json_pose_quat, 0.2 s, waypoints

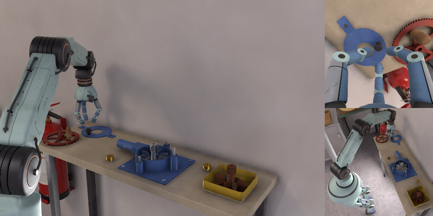R 539 309 74, 0 0 -100, -50 87 0, 35, tips 0 -25 147, 22 13 147, -22 13 147. Base. Camera -453 -739 606, 78 53 -32, 56 -83 0
{"arm": {"position": [0.539, 0.309, 0.074], "rotation": [0.000, -0.257, 0.966, 0.000], "gripper": 0.035, "thumb": [0.000, -0.025, 0.147], "index": [0.022, 0.013, 0.147], "middle": [-0.022, 0.013, 0.147]}, "base": [0.000, 0.000, 0.000]}

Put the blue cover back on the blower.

{"arm": {"position": [0.539, 0.309, 0.064], "rotation": [0.000, -0.257, 0.967, 0.000], "gripper": 0.026, "thumb": [0.000, -0.021, 0.145], "index": [0.016, 0.009, 0.144], "middle": [-0.016, 0.009, 0.144]}}
